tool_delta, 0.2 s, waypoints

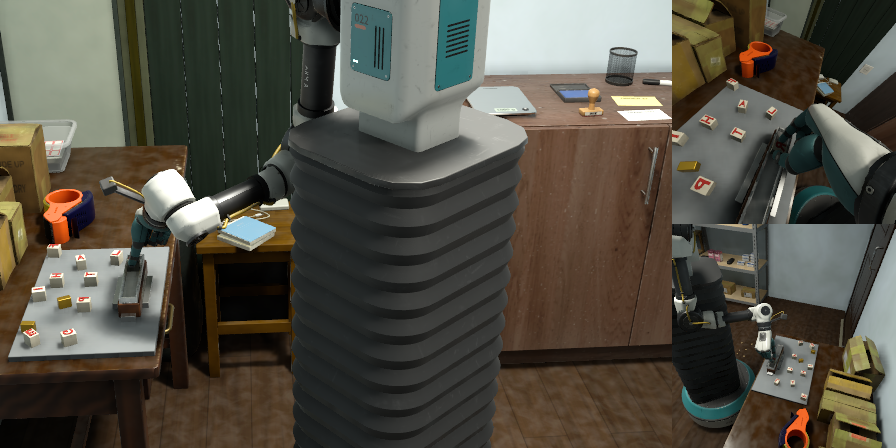R -377 886 1569, -35 94 -4, -10 1 100, 6, tips 15 32 124, 16 61 125, 7 45 65, -10 42 58, -22 41 53. Base. Camera 1712, 1 46 89, 100 -1 0

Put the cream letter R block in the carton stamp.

R498500505500500500494t501507498i501493498m500500501r500500501l500500500 B500500500
